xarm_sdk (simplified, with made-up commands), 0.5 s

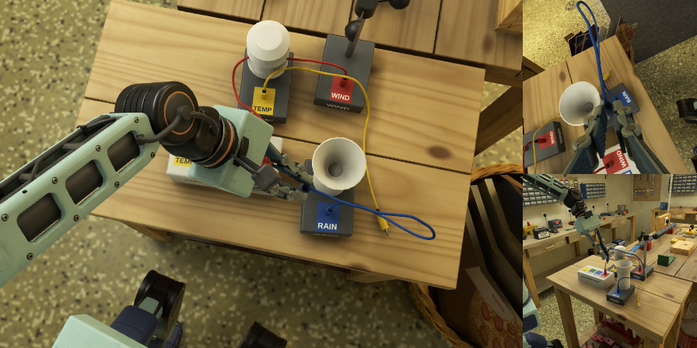R 419 -55 214, 16 -56 -81, -99 -12 -11, 12. Base. Camera 255 -83 1025, 19 10 -98, 46 -89 0
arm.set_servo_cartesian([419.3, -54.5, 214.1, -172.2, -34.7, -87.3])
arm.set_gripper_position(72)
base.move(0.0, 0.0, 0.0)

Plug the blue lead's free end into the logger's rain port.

arm.set_servo_cartesian([431.1, 71.0, 159.6, -178.3, -46.2, -59.3])
arm.set_gripper_position(0)
base.move(0.0, 0.1, 0.0)
